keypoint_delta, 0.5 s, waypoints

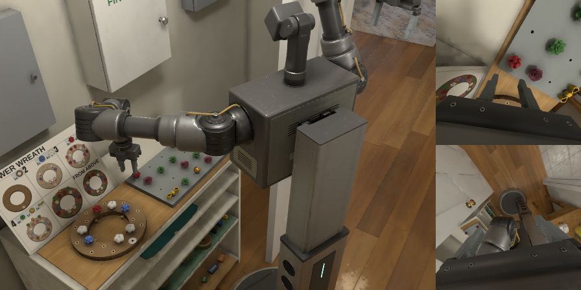R 525 545 1265, -10 99 -4, 61 3 -79, 110. L -382 1095 1249, 0 100 0, 96 0 -29, 43. Base. Camera 2031, -2 62 79, 100 3 0

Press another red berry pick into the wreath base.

R500500500 L516518527501500501501500501 B500500500
